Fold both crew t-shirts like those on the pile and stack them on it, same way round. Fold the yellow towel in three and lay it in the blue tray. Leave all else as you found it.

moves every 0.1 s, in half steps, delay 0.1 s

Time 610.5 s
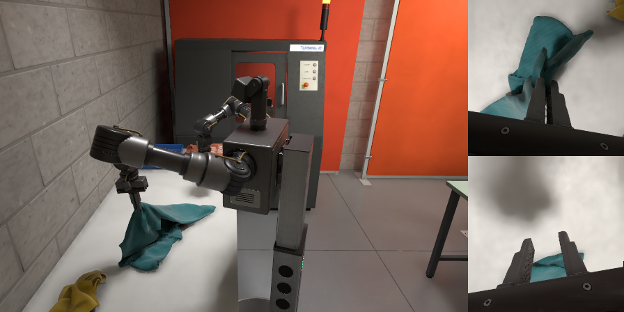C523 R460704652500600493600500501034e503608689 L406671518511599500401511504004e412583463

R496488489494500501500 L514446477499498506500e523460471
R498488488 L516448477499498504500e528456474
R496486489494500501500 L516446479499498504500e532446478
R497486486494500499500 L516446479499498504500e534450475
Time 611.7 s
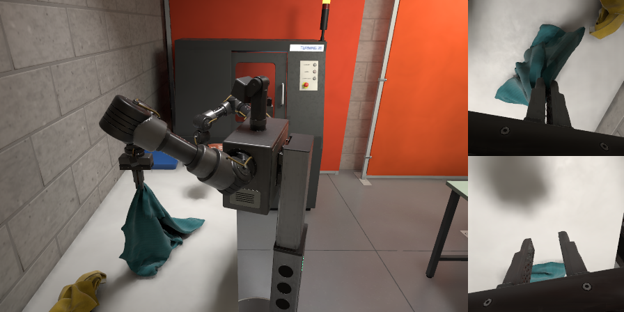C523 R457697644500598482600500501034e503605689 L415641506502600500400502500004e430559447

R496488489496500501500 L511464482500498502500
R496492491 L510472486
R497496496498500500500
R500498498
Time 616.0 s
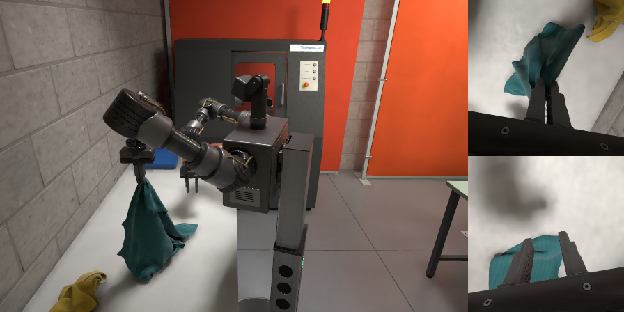C523 R449700599500599487600500501034e466607661 L418634502500600500400500499004e435554443

R493522442
R497520452504500501500e465508445
R497514464
R500508480502500500500
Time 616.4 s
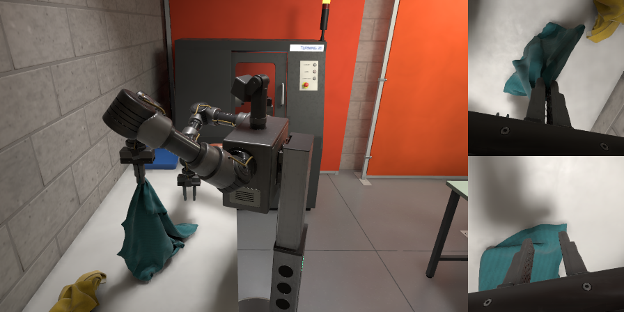C523 R447704587500600490600500501034e457610649 L418634502500600500400500499004e435554443

hold
hold
hold
hold
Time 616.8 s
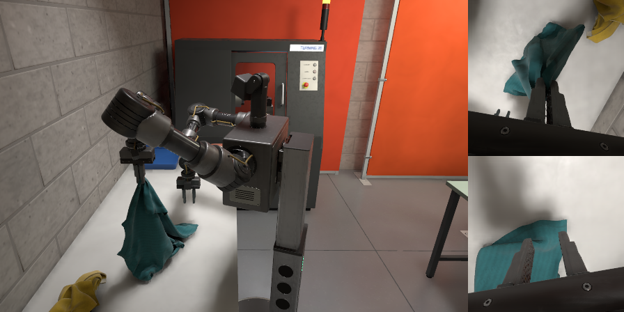C523 R447706585500600491600500501034e455610645 L418634502501600500400501499004e434554443

R500500500
hold
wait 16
R505506493502502500500
R511514484
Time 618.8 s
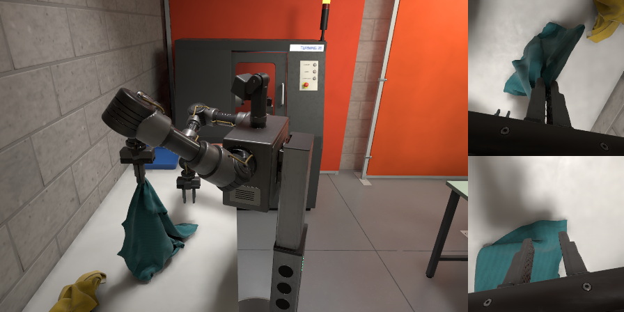C523 R447706585500600491600500501034e455610645 L418634502500600500400500499004e434554443

R517526472504504501500
R520534468506506501500
R522544465508508500500
R521548470508510500500
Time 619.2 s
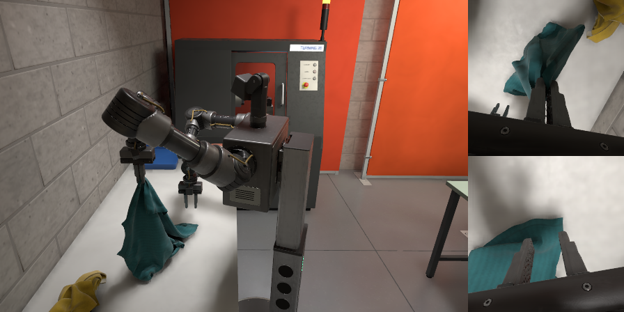C523 R450711580500600494600500497034e453614639 L418634502500600500400500499004e434554443

R520552476508510500500
R515552481506510501500
R512552486504508499500
R508552490502506500500
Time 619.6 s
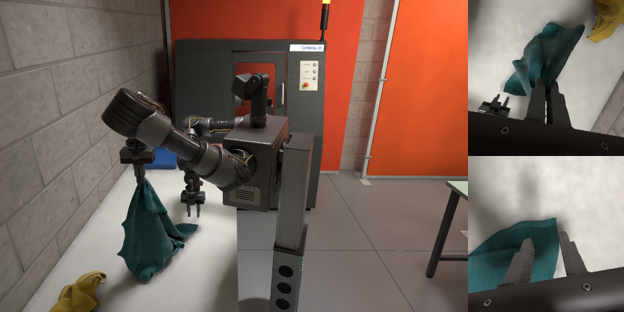C523 R454721575500600499600500491034e450622630 L418634502500600500400500499004e434554443

R505544495502506500500
R504534497
R504518499500504500500
hold
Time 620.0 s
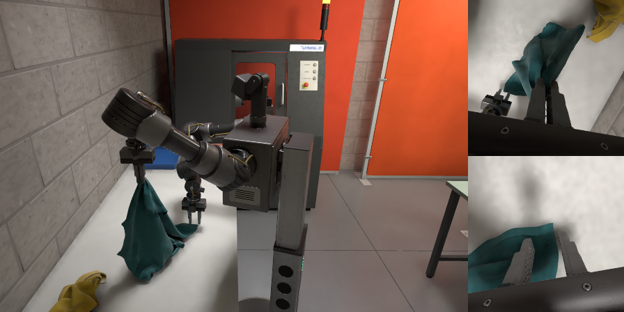C523 R455729574500600500599500488034e450630627 L418634502500600500400500499004e434554443

hold
hold
R500508500e499500494
R500518498
R502524498
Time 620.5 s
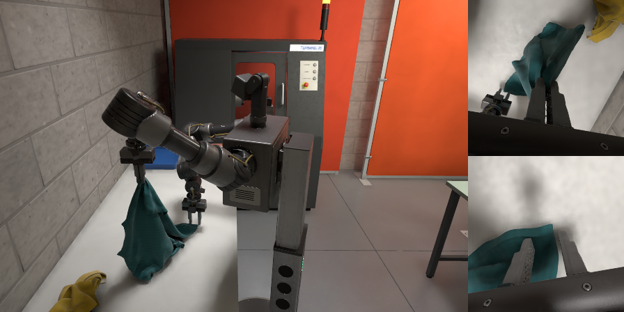C523 R455729574500600500599500487034e450631627 L418634502500600500400500499004e434554443

R504522497
R502514500
hold
hold
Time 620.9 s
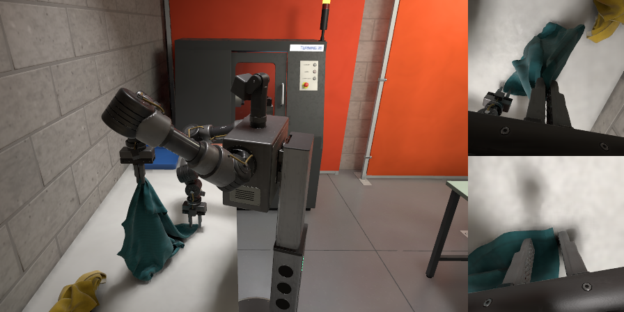C523 R455733574500600500599500487034e450633626 L418634502500600500400500499004e434554443

hold
R500500500
R500502500
R500504500
hold
R500504500
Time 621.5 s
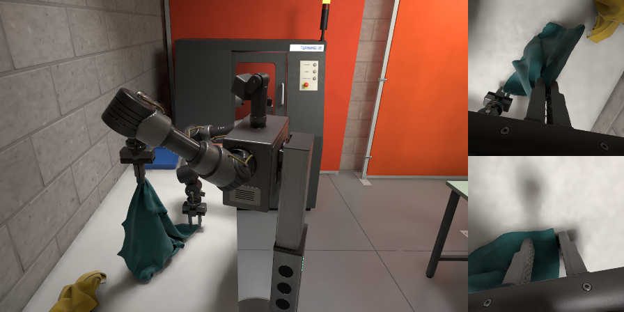C523 R455734574500600500599500487034e450634626 L418634502500600500400500499004e434554443

hold
hold
R500504500
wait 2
R498504500500500500466
R492504501
R488504502
R486504503
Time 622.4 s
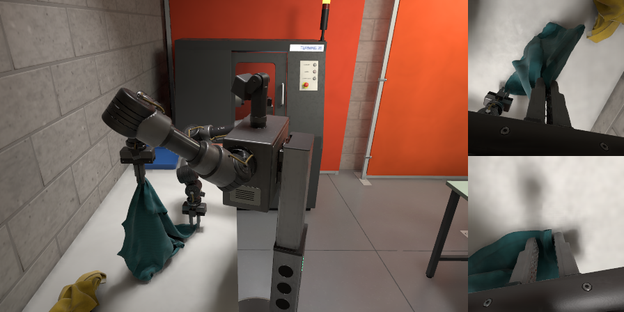C523 R454734574499600500599501487016e450634626 L418634502500600500400500499004e434554443

R490504502
hold
hold
hold
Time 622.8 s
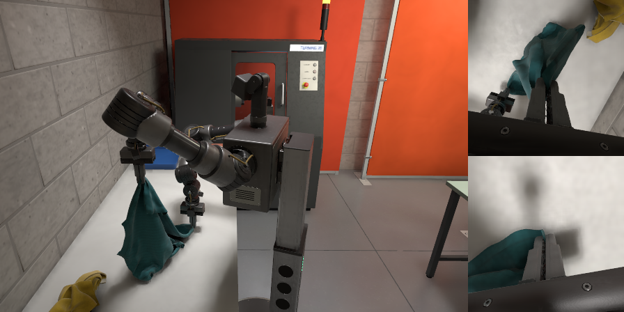C523 R452734574500600500599500487002e450633626 L418634502500600500400500499004e434554443

R498506502
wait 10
R499492504 L498498500
R498478509500498500500 L498496500
R496460513 L498494500500502500500
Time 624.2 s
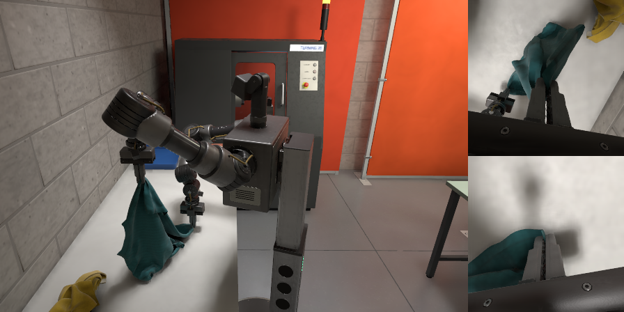C523 R452732575499600500599501487002e450632627 L418634502500600500400500499004e435554443

R495446517500496500500 L500492500
R496436521 L502490500500502502500
R496430523500496498500 L502488500500502502500
R497430525 L502488500500504500500
